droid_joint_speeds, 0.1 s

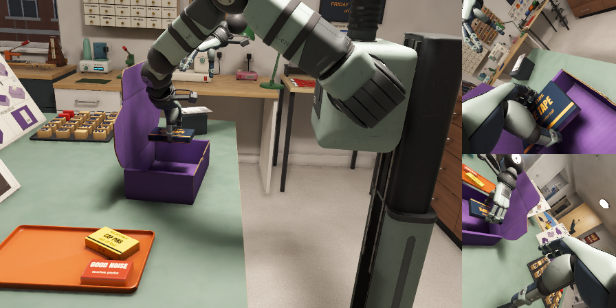R joints 137 83 69 118 57 -13 -80, 468 -293 238, 21 14 -97, 79 57 25, 81, tips 13 -10 103, 18 88 105, 4 89 106, -11 90 102. L joints 129 -1 24 90 -21 -30 -62, 485 -46 113, -2 -1 -100, -1 100 -1, 64, tips 13 -1 104, 17 -78 105, 4 -79 105, -10 -79 102. Torso joints 713. Base. Camera 251 923 442, 8 -93 -36, -99 -10 5

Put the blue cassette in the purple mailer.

[0.00, 0.00, 0.00, -0.01, 0.00, 0.00, -0.01, 0.00, 0.000, 0.000, 0.000, 0.000, 0.000, 0.000, 0.000, 0.000, 0.000, 0.000, 0.000, 0.000, -0.05, -0.05, 0.02, -0.12, 0.01, -0.15, 0.05, 0.39, 0.000, 0.000, 0.000, 0.000, 0.000, 0.000, 0.000, 0.000, 0.000, 0.000, 0.000, 0.000, 0.000, 0.000, 0.000, 0.00]
